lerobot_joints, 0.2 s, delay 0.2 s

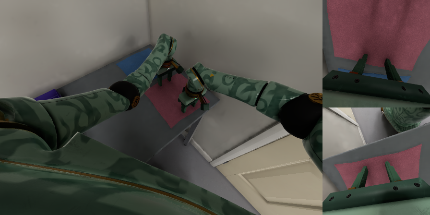R joints 78 -3 -105 61 -124 83 -13, 482 39 23, 1 -1 -100, -84 54 -1, 50. L joints 52 -2 -4 48 142 116 24, 589 205 24, -1 0 -100, -85 53 1, 50. Torso joints 357. Base. Camera 122 27 578, 48 20 -86, 39 -92 0
{"right_j1.pos": 78.4, "right_j2.pos": -3.1, "right_j3.pos": -104.8, "right_j4.pos": 60.6, "right_j5.pos": -123.8, "right_j6.pos": 82.9, "right_j7.pos": -13.5, "right_grip.pos": 46, "left_j1.pos": 51.9, "left_j2.pos": -2.4, "left_j3.pos": -3.9, "left_j4.pos": 48.1, "left_j5.pos": 142.4, "left_j6.pos": 115.9, "left_j7.pos": 23.6, "left_grip.pos": 46, "t1.pos": 357.4, "forward.pos": 0.0, "left.pos": 0.0, "turn_left.pos": 0.0}

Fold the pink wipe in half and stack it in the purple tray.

{"right_j1.pos": 77.1, "right_j2.pos": -3.7, "right_j3.pos": -105.1, "right_j4.pos": 58.8, "right_j5.pos": -124.1, "right_j6.pos": 81.7, "right_j7.pos": -13.8, "right_grip.pos": 46, "left_j1.pos": 52.1, "left_j2.pos": -3.9, "left_j3.pos": -0.2, "left_j4.pos": 45.7, "left_j5.pos": 140.4, "left_j6.pos": 112.7, "left_j7.pos": 23.6, "left_grip.pos": 46, "t1.pos": 357.3, "forward.pos": 0.0, "left.pos": -0.1, "turn_left.pos": 0.0}
